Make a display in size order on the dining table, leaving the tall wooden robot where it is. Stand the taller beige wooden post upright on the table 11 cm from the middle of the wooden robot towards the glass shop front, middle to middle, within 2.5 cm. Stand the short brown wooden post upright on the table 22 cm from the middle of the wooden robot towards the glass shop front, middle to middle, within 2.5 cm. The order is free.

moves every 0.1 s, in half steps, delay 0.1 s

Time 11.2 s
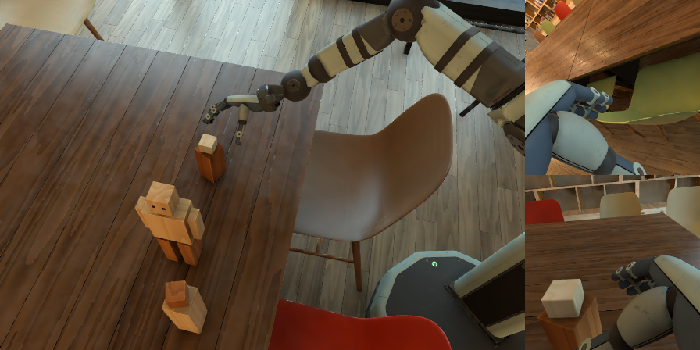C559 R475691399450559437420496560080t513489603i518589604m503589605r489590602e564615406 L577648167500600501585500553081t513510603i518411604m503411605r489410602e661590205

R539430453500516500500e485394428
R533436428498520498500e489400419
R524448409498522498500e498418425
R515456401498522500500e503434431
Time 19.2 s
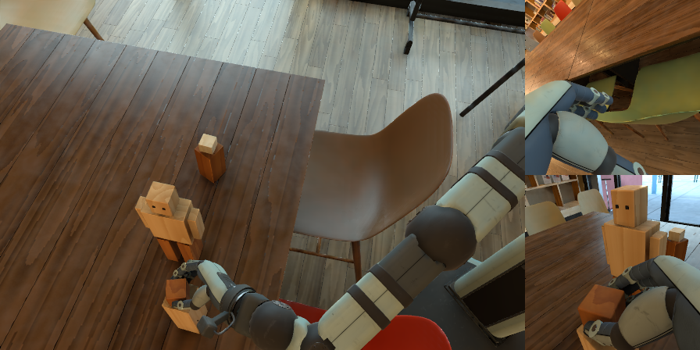C559 R461676299420559490488501599028t514518604i517558605m504558605r489557603e559632307 L577648166500600501585500553081t513510603i518411604m503411605r489410602e661590205

R505468505
R505464505
R505468505
R503478506
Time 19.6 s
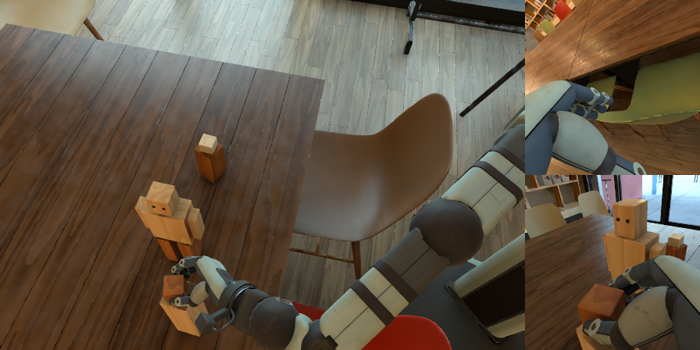C559 R461670299420559490488501599028t514518604i516558605m504558605r489557602e559627307 L577648166500600501585500553081t513510603i518411604m503411605r489410602e661590205

Rt501536485m500490497
hold
hold
hold
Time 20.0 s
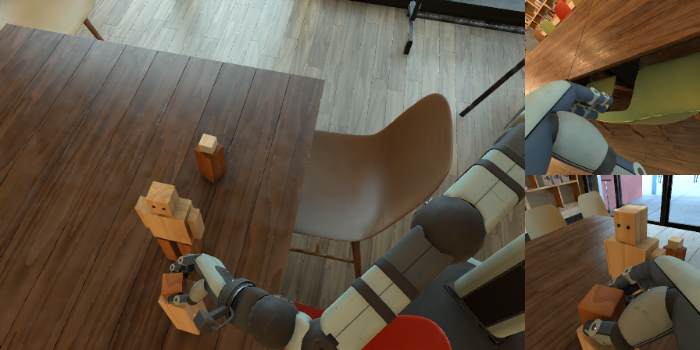C559 R461669299420559490488501599028t514518604i516558605m503558605r489557602e559626307 L577648166500600501585500553081t513510603i518411604m503411605r489410602e661590205

R515496516
R527492530
R544486546500500502500
R556484560
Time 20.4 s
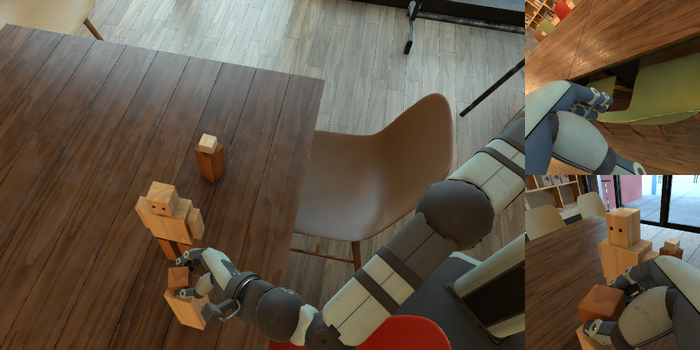C559 R466668304420559490488500599028t514518604i516558605m503558605r489557603e558614311 L577648166500600501585499553081t513510603i518411604m503411605r489410602e661590205

R562482569
R565484577502498498500
R562484583
R553482591502498500500e511440555
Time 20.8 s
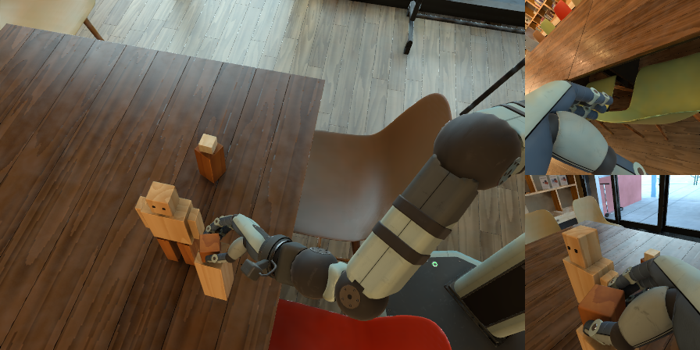C559 R478664319420558489486499599028t514518604i516558605m503558605r489557603e560595323 L577648166500600501585499553081t513510603i518411604m503411605r489410602e661590205

R535482596
R518484600502500502500
R492492601t500536485
R467500596504498499500
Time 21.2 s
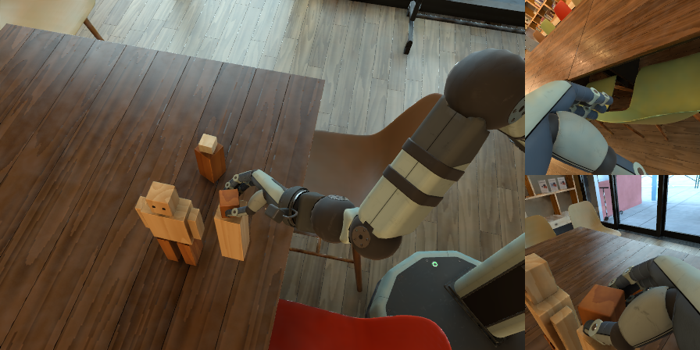C559 R482661340419558489486498599028t513518604i516558605m503558605r489557603e560586337 L577648166500600501585500553081t513510603i518411604m503411605r489410602e661590205

R445510586504498499500
R433518575502498502500
R429524566
R432526555502500502500
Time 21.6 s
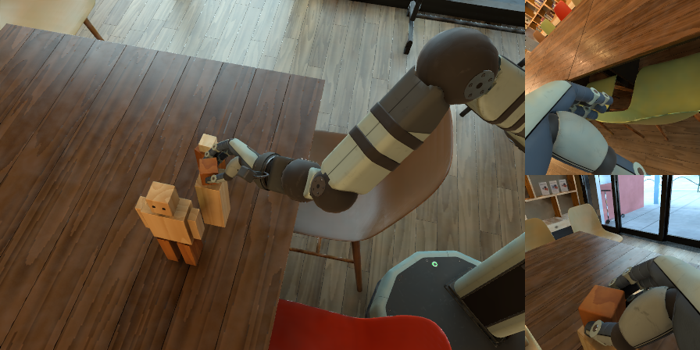C559 R468665355419558489484497599028t512518604i516558605m503558605r489558603e554592346 L577648166500600501585500553081t513510603i518411604m503411605r489410602e661590205

R448534541502500502500
R468538525
R486534512
R499526504
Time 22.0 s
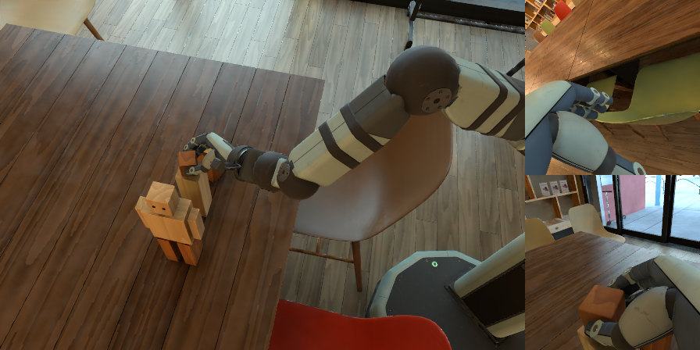C559 R460673361419558490484496599028t512518604i516558605m503558605r489558603e549600348 L577648166500600501585500553081t513510603i518411604m503411605r489410602e661590205

R504520499
R504514499
R502506500
hold
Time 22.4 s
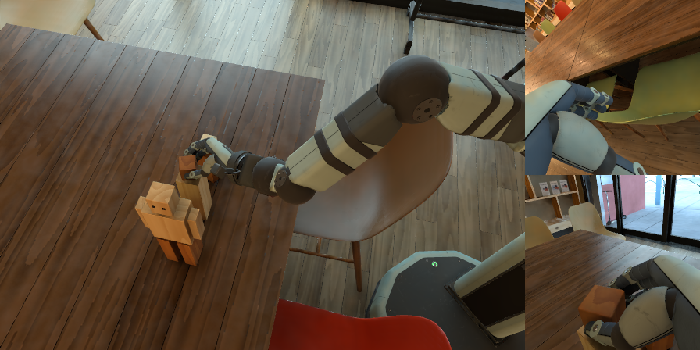C559 R460676361419557490484496599028t512518604i516558605m503558605r489558603e547603347 L577648166500600501585500553081t513510603i518411604m503411605r489410602e661590205

hold
hold
Rt501528491i501484495m500492498r500494498
Rt500510498i500494499m500497499r500498499
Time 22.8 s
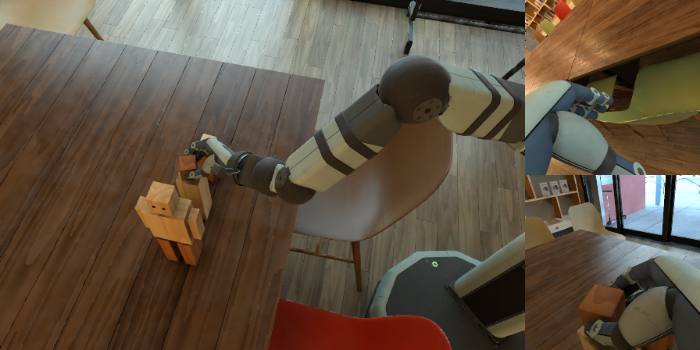C559 R460676361419557490484496599028t512518604i517558605m503558605r489558603e547603347 L577648166500600501585500553081t513510603i518411604m503411605r489410602e661590205

R502500502t499500500i499500500m500501500r500501500
Rt499500500i499501500
R502498502t499500500i500501500m500501500r500501500
Ri500501500m500501500r500501500
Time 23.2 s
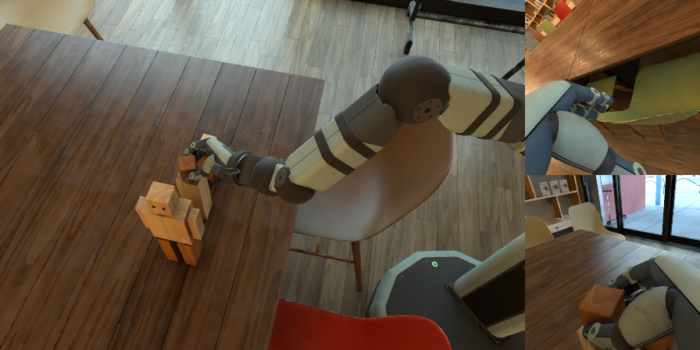C559 R460676361419558489484496599032t512515605i516560605m503560605r489560603e547603347 L577648166500600501585500553081t513510603i518411604m503411605r489410602e661590205

R502496500t500498500i500503500m500503500r500503500
R504494499t500494499i500507500m500506500r500507500
R512490502t500492500i501510500m500509500r500509500
R523486504t500492500i501511500m500510500r500510500
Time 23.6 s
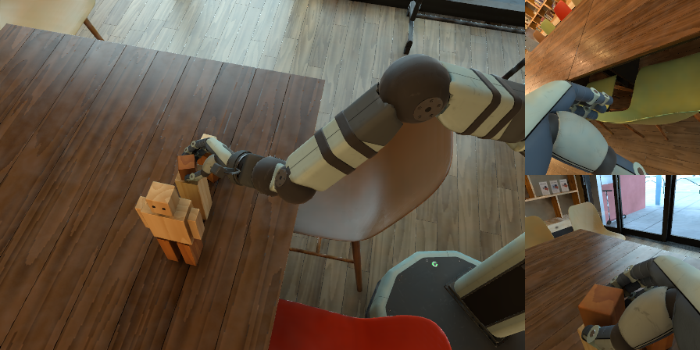C559 R461675361419558489484496599043t512511604i517567606m503566606r489566603e548602348 L577648166500600501585500553081t513510603i518411604m503411605r489410602e661590205

R537478506t501492500i501510500m500511500r500510499
R552468506t501491500i500510500m500511500r500511499
R570456507t500490500i500511500m500511500r500511500
R582444509t500489500i500510500m500511500r500509500
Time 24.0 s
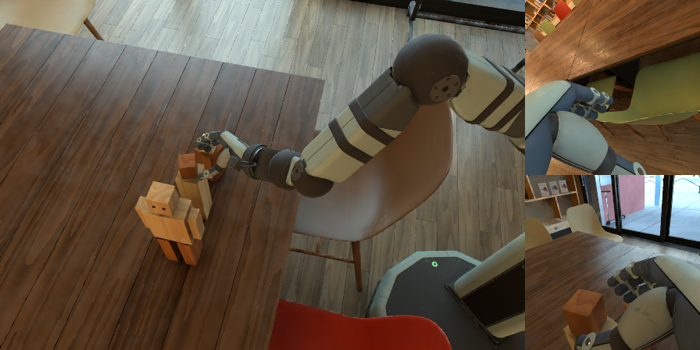C559 R471669363419558489484496599068t513500604i517581606m503580606r489579602e553592351 L577648166500600501585499553081t513510603i518411604m503411605r489410602e661590205

R584440509t500490499i500508499m500510500r500508500
R578444508i500504499r500507500
R562456506t500497499r500506500
R543470505
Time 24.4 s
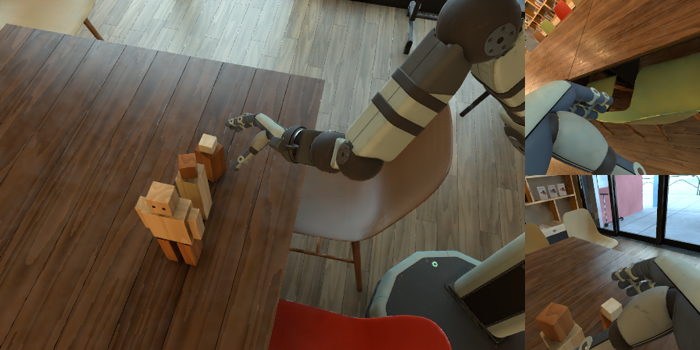C559 R487657364419557490484495599080t513490603i518589604m503589606r489589602e563580355 L577648166500600501585500553081t513510603i518411604m503411605r489410602e661590205

R521484503
hold
R502500502500498500500
R502500502
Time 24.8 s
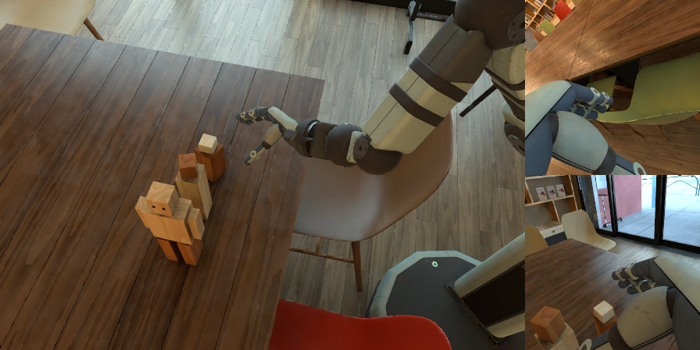C559 R489656365419557489484495599080t512490603i518589604m503590606r489591602e566578356 L577648166500600501585499553081t513510603i518411604m503411605r489410602e661590205

hold
hold
hold
hold
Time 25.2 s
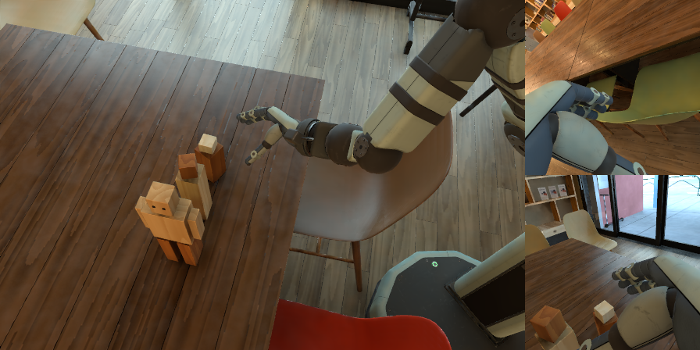C559 R490656365419557489483495598080t512490603i518589604m503590606r489591602e566578356 L577648166500600501585500553081t513510603i518411604m503411605r489410602e661590205

hold
hold
hold
hold
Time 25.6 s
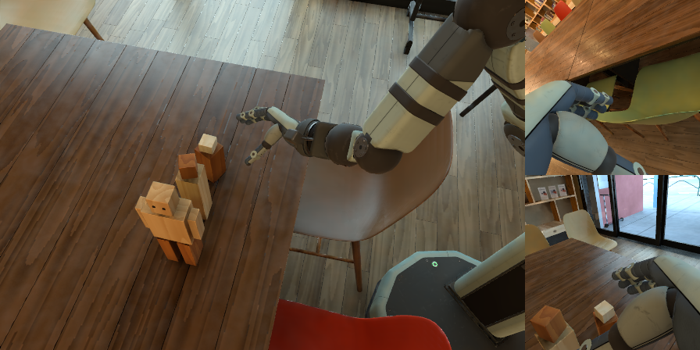C559 R489656365419557489483495598080t512490603i518589604m503590606r489591602e566578356 L577648166500600501585500553081t513510603i518411604m503411605r489410602e661590205

hold
hold
hold
hold
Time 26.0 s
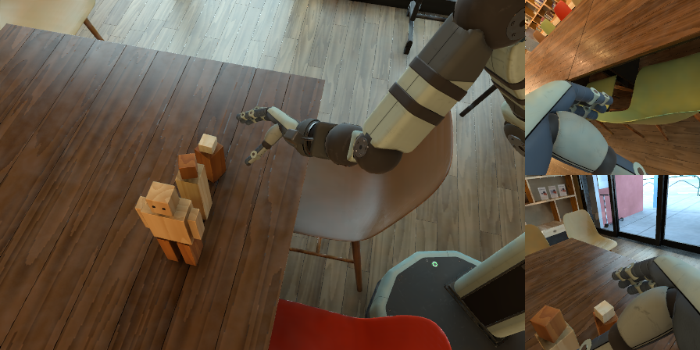C559 R489656365419557489483495598080t512490603i518589604m503590606r489591602e566578356 L577648166500600501585500553081t513510603i518411604m503411605r489410602e661590205

hold
hold
hold
hold
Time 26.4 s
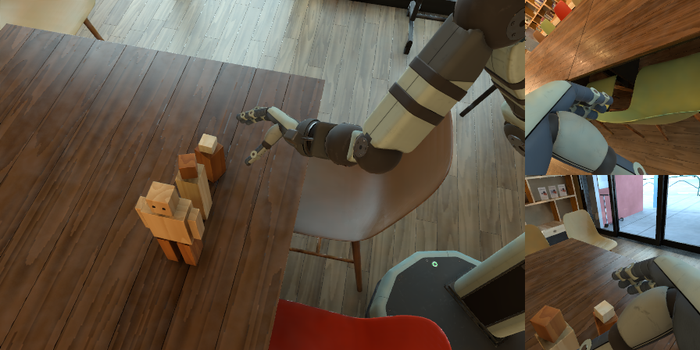C559 R489656365419557489483495598080t512490603i518589604m503590606r489591602e566578356 L577648166500600501585500553081t513510603i518411604m503411605r489410602e661590205

done
